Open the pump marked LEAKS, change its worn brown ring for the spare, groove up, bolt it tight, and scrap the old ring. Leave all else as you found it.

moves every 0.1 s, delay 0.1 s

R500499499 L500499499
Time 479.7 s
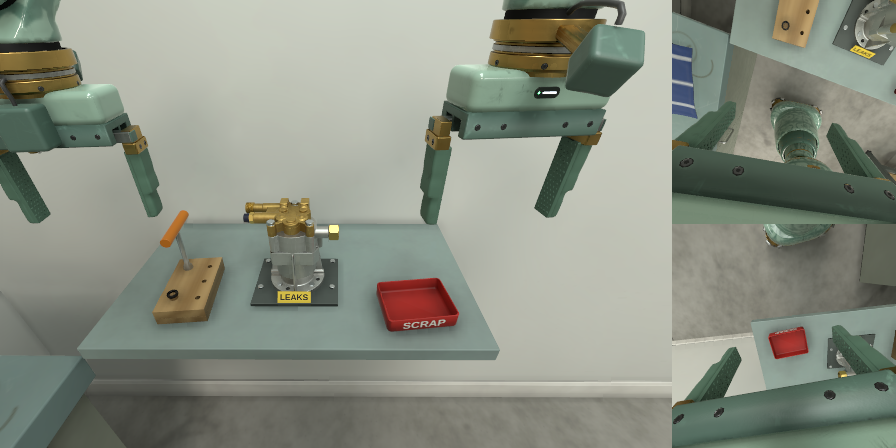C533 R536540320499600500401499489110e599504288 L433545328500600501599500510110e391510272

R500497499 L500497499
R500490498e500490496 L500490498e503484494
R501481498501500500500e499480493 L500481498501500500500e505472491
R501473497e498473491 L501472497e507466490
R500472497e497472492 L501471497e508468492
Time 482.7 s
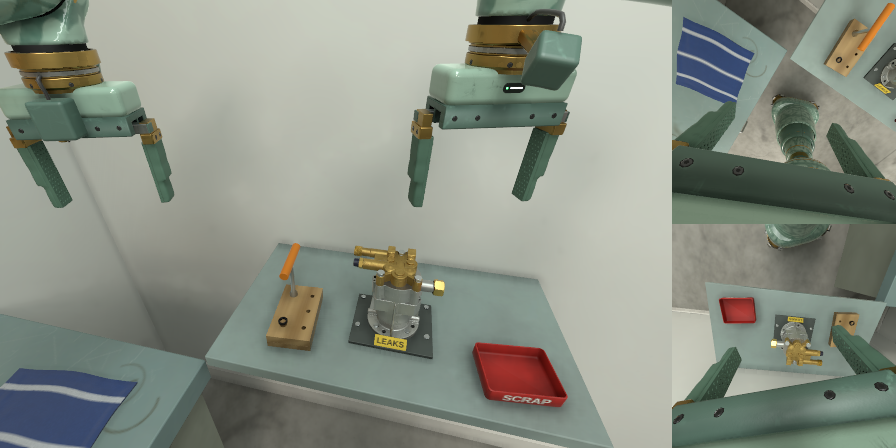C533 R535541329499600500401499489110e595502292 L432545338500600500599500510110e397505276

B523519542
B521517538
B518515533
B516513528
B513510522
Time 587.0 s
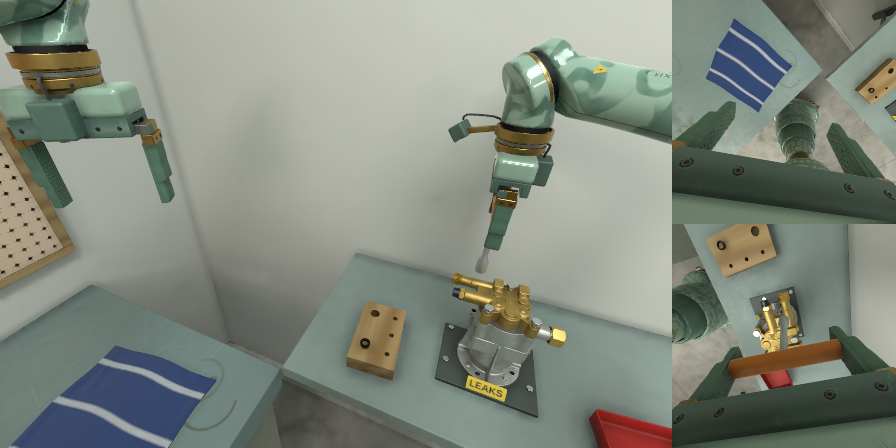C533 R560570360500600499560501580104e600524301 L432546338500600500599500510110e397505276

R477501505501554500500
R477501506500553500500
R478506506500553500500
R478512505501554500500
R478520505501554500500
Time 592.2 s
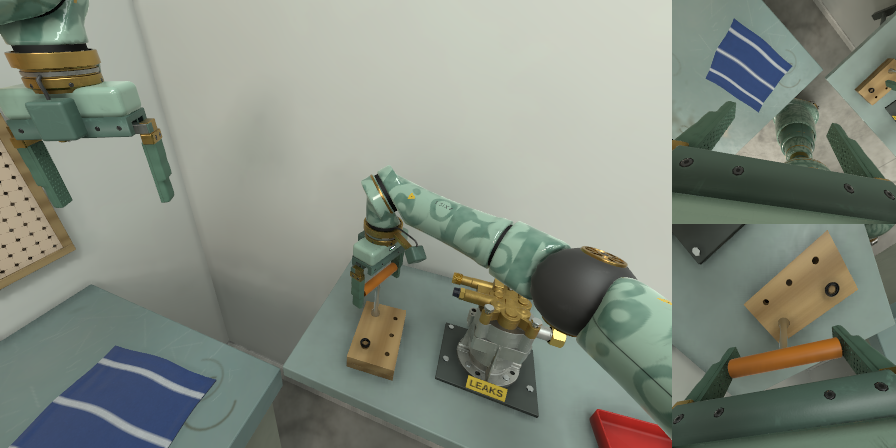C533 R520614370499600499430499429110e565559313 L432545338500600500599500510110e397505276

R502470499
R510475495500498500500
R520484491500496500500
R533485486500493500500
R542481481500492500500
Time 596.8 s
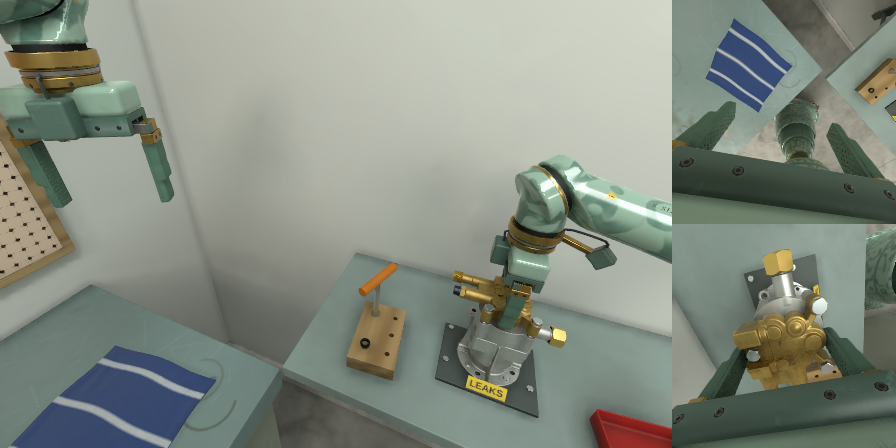C533 R572602349499600500458499409090e615552291 L432545338500600500599500510110e397505276

R499493499
R499493499
R499491499
R500491499
R500492499
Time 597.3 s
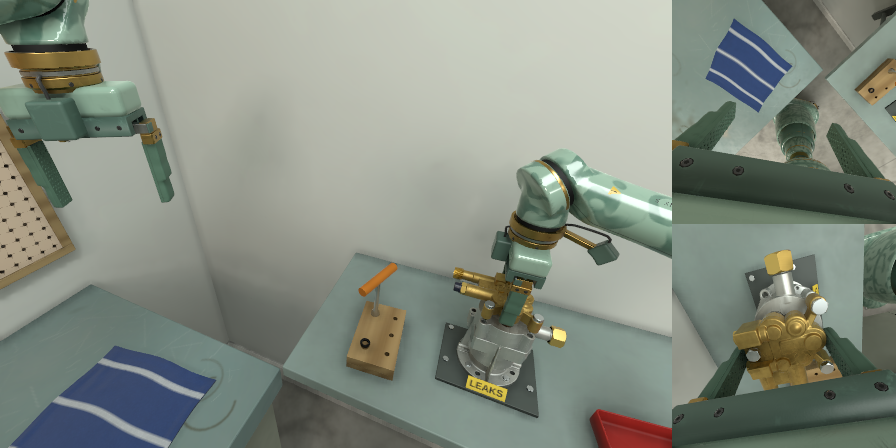C533 R571600349499600500458499409090e615551291 L432545338500600500599500510110e397505276

R500494499
hold
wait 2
R499491499
R500486499
R500479499
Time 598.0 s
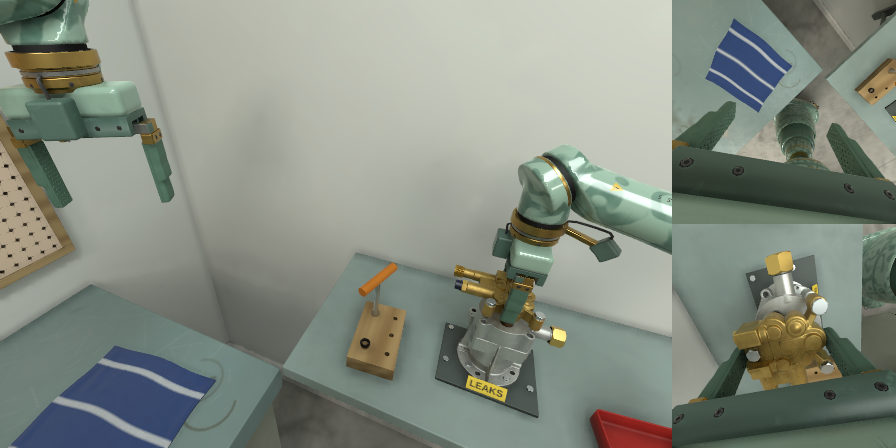C533 R571598349499600500458499409090e615549291 L432545338500600500599500510110e397505276

R502477499
R511483502
R523495505
R538502508
R550504511
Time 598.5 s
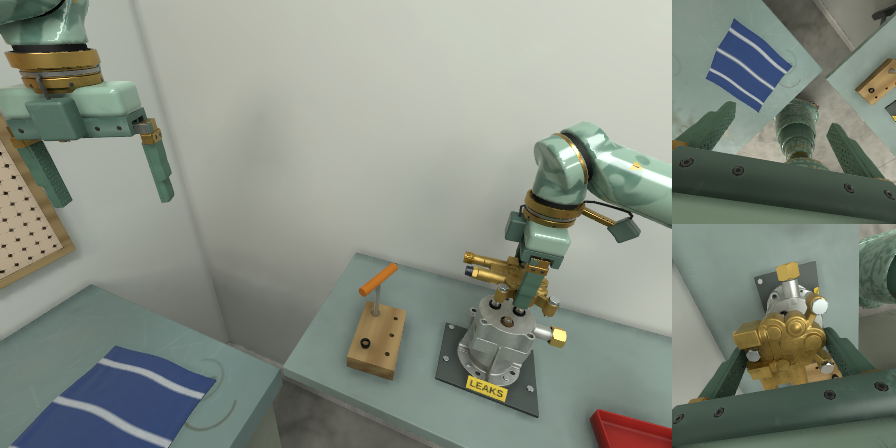C533 R578592350499600499458499409090e618547289 L432545338500600500599500510110e397505276

R555507512
R552512511
R544524509
R537536508
R529545506
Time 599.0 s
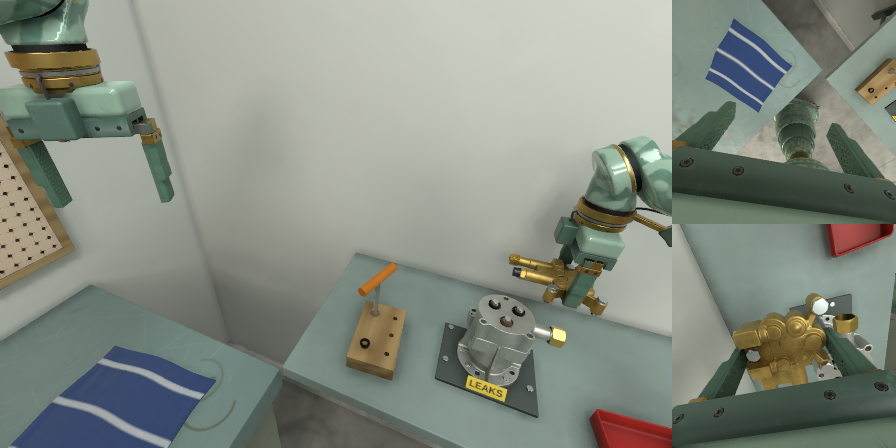C533 R604602356499600499458499409090e620550286 L432545338500600500599500510110e397505276

R523549505
R520550504
R518549504
R515539503
R510527502
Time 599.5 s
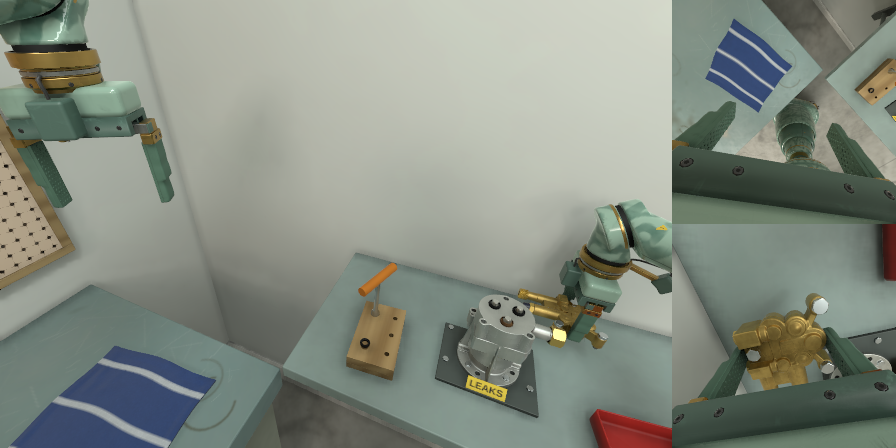C533 R616629359499600499458499409090e616561288 L432545338500600500599500510110e397505276

R504512501
hold
hold
hold
hold
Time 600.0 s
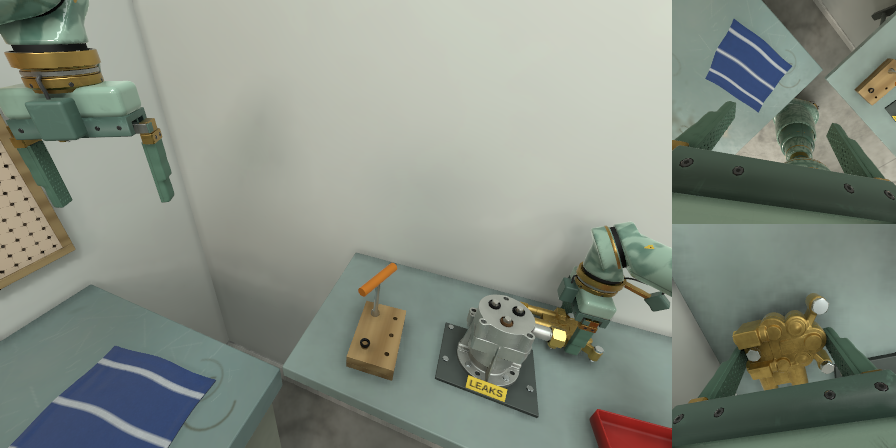C533 R618635360499600500458499409090e614563289 L432545338500600500599500510110e397505276

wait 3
R499495500
hold
hold
R499496499
R499497499
R499500499
R499502499
R500502499
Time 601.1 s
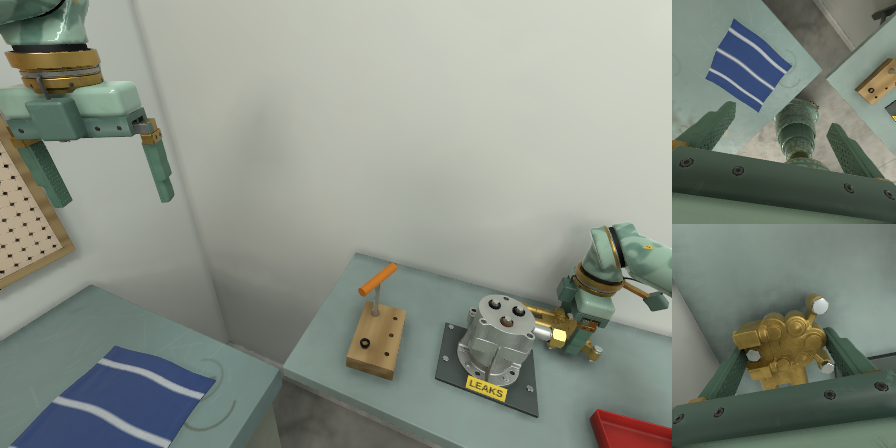C533 R618636360499600500458499409090e614564289 L432545338500600500599500510110e397505276

R500501499
R500501499
R499502499
R499502499
R499502499
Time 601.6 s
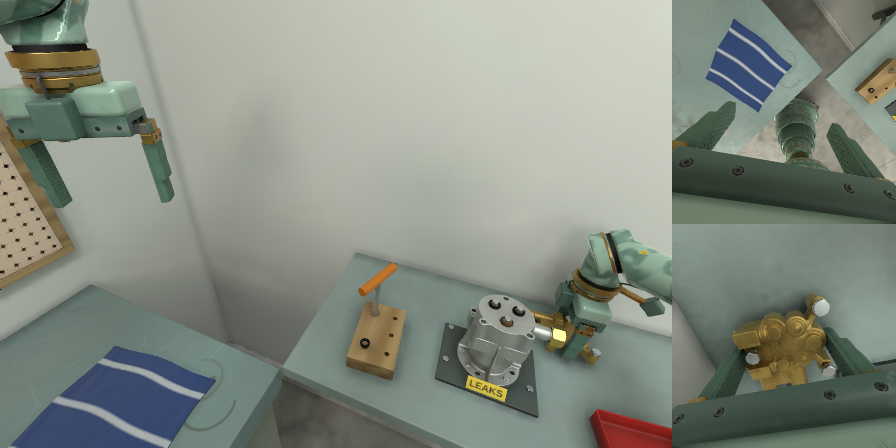C533 R618639360499600500458499409090e613565290 L432545338500600500599500510110e397505276

R499503499
R499504499
R500497500
R500497500
hold
